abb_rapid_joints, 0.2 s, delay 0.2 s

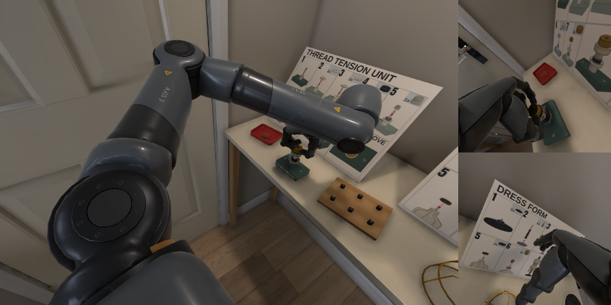R joints 95 67 -66 94 -108 95 -107, 592 -162 227, 0 0 -100, 88 -48 0, 96, tips 17 -13 122, 29 106 123, 6 107 125, -18 107 121. L joints 88 69 -87 116 80 -110 150, 544 259 79, 0 0 -100, -3 -100 0, 12, tips 17 -26 108, 26 -65 109, 6 -44 75, -13 -41 67. Torso joints 469. Camera 106 62 470, 49 55 -67, 75 -66 0
T_ROB_R: MoveAbsJ [95.0,67.0,-65.9,94.1,-108.5,95.4,-106.7], vmax, fine, tool0;
T_ROB_R: g_MoveTo 96.0;
T_ROB_R: Set_thumb [16.8,-12.7,121.9];
T_ROB_R: Set_index [29.1,106.0,123.5];
T_ROB_R: Set_middle [5.6,107.0,124.6];
T_ROB_R: Set_ring [-18.0,106.8,121.1];
T_ROB_L: MoveAbsJ [88.4,68.7,-86.6,115.5,79.9,-109.6,150.2], vmax, fine, tool0;
T_ROB_L: g_MoveTo 12.1;
T_ROB_L: Set_thumb [17.3,-25.8,107.7];
T_ROB_L: Set_index [25.6,-65.0,108.8];
T_ROB_L: Set_middle [5.6,-43.8,75.3];
T_ROB_L: Set_ring [-13.2,-40.8,66.9];
Set_torso [468.8];

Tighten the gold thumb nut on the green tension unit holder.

T_ROB_R: MoveAbsJ [95.0,67.0,-66.0,94.3,-108.5,95.3,-106.6], vmax, fine, tool0;
T_ROB_L: MoveAbsJ [89.9,77.3,-91.4,125.1,68.2,-96.2,129.3], vmax, fine, tool0;
T_ROB_L: g_MoveTo 0.0;
T_ROB_L: Set_thumb [18.3,-30.0,105.9];
T_ROB_L: Set_index [25.5,-60.1,107.1];
T_ROB_L: Set_middle [5.6,-43.7,72.1];
T_ROB_L: Set_ring [-13.1,-40.6,64.1];
Set_torso [470.1];
